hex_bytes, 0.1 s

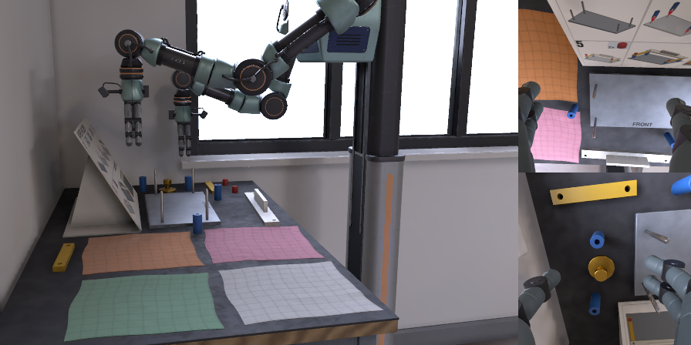R -253 280 1811, 0 100 0, 22 0 -98, 88, tips 0 -56 146, 12 49 147, -12 49 147. L -324 185 1403, 0 100 0, -22 0 98, 126, tips 0 75 145, 12 -74 147, -12 -74 147. Base. Camera 426, 0 19 98, 100 -1 0

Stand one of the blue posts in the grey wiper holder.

80C7F18328008008006E68008228008007D68008007D6800800800800800800800000800800800800800800800800800800800800
